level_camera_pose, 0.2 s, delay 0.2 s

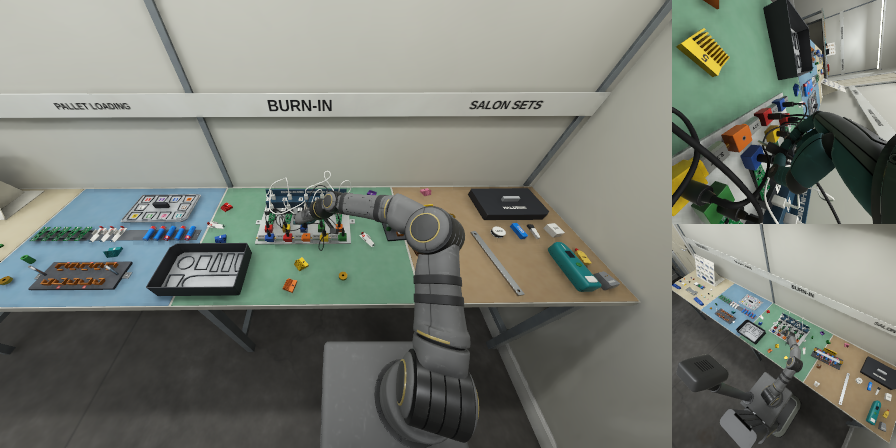R -116 621 563, -7 86 51, -99 -1 -14, 1, tips 15 29 90, 16 47 91, 6 38 53. Base. Head 0 48. Camera 697, 0 74 67, 100 0 0
R471655391493586551401499486001t500500500i500500500m500500500 B500500500 E500500

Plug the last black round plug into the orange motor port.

R471659391493586551401499487000t500507498i501493497m500500501
